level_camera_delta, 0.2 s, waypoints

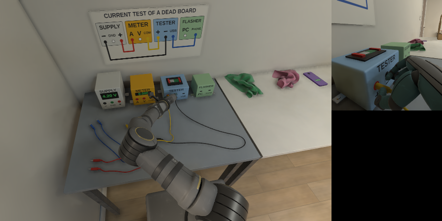R 19 650 671, -15 62 77, 93 -18 32, 11, tips 14 22 91, 15 54 92, 6 37 54. Base. Camera 706, 0 75 66, 100 0 0

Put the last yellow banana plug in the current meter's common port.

R504473481500500500502t500500500i500503500m500499506 B500500500
